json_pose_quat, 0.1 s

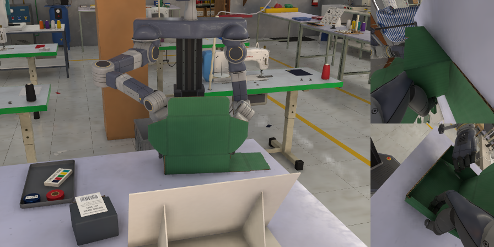R 518 -119 36, 7 -34 -94, -8 94 -34, 18, tips 16 27 125, 23 60 123, 5 59 122, -10 44 55, -22 42 50. L 531 121 41, 86 8 -51, -10 99 0, 0, tips 18 -40 106, 20 -53 108, 6 -45 63, -10 -43 56, -22 -42 51. Base. Camera 1942 -94 732, -93 3 -36, 4 100 0
{"right": {"position": [0.518, -0.119, 0.036], "rotation": [0.026, -0.047, 0.984, -0.172], "gripper": 0.018, "thumb": [0.016, 0.027, 0.125], "index": [0.023, 0.060, 0.123], "middle": [0.005, 0.059, 0.122], "ring": [-0.010, 0.044, 0.055], "little": [-0.022, 0.042, 0.050]}, "left": {"position": [0.531, 0.121, 0.041], "rotation": [0.494, -0.045, 0.868, 0.023], "gripper": 0.000, "thumb": [0.018, -0.040, 0.106], "index": [0.020, -0.053, 0.108], "middle": [0.006, -0.045, 0.063], "ring": [-0.010, -0.043, 0.056], "little": [-0.022, -0.042, 0.051]}, "base": [0.000, 0.000, 0.000]}

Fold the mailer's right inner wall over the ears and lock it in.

{"right": {"position": [0.518, -0.119, 0.035], "rotation": [0.026, -0.048, 0.984, -0.171], "thumb": [0.015, 0.034, 0.125], "index": [0.023, 0.066, 0.125], "middle": [0.006, 0.065, 0.125], "ring": [-0.010, 0.040, 0.066], "little": [-0.021, 0.039, 0.059]}, "left": {"position": [0.538, 0.119, 0.033], "rotation": [0.518, -0.038, 0.854, 0.022], "thumb": [0.019, -0.055, 0.095], "index": [0.022, -0.038, 0.097], "middle": [0.006, -0.044, 0.062], "ring": [-0.011, -0.042, 0.056], "little": [-0.022, -0.041, 0.051]}}
